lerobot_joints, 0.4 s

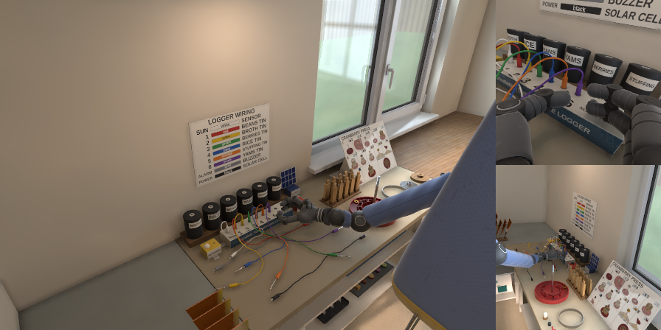R joints 36 39 -84 89 31 -9 133, 863 -80 79, 85 50 -15, 52 -84 15, 23, tips 0 -23 158, 15 22 160, -15 23 160. Torso joints 908. Base. Camera -91 650 937, 76 -45 -46, -52 -85 -3
{"j1.pos": 36.1, "j2.pos": 39.2, "j3.pos": -83.6, "j4.pos": 88.6, "j5.pos": 31.3, "j6.pos": -8.7, "j7.pos": 133.4, "grip.pos": 15, "thumb_x.pos": 0.0, "thumb_y.pos": -23.0, "thumb_z.pos": 158.3, "index_x.pos": 15.2, "index_y.pos": 21.7, "index_z.pos": 160.1, "middle_x.pos": -15.2, "middle_y.pos": 22.5, "middle_z.pos": 160.1, "t1.pos": 908.1, "forward.pos": 0.0, "left.pos": 0.0, "turn_left.pos": 0.0}

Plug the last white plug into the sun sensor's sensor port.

{"j1.pos": 45.9, "j2.pos": 42.3, "j3.pos": -92.2, "j4.pos": 99.2, "j5.pos": 21.7, "j6.pos": -25.4, "j7.pos": 103.4, "grip.pos": 14, "thumb_x.pos": 0.0, "thumb_y.pos": -23.2, "thumb_z.pos": 157.9, "index_x.pos": 15.2, "index_y.pos": 21.3, "index_z.pos": 160.2, "middle_x.pos": -15.2, "middle_y.pos": 21.7, "middle_z.pos": 160.2, "t1.pos": 908.3, "forward.pos": 0.0, "left.pos": 0.1, "turn_left.pos": 0.0}
